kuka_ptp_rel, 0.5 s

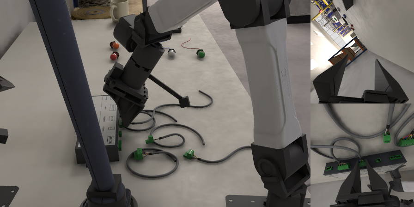R joints 46 17 107 35 64 -48, 303 16 884, -9 54 -84, -99 -16 0, 19. L joints -36 -82 169 23 51 28, 268 300 960, 96 -7 -27, -12 76 -63, 75. Camera -453 -134 1346, 87 9 -48, 9 -100 -3

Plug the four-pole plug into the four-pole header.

R: PTP_REL {A1 0.00, A2 0.01, A3 -0.13, A4 0.12, A5 0.03, A6 0.24}
R: GRIP(35.3)
